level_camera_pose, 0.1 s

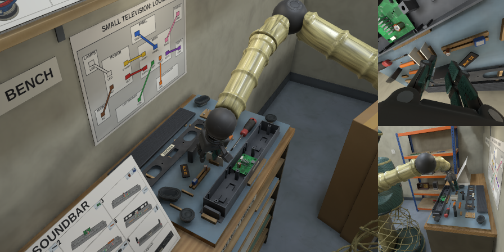R 57 796 852, -12 89 44, -96 1 -28, 32. Base. Camera 897, 0 62 78, 100 1 0
R514699463488589544404501472032 B500500500

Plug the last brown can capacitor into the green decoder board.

R512701463485589542406500465032
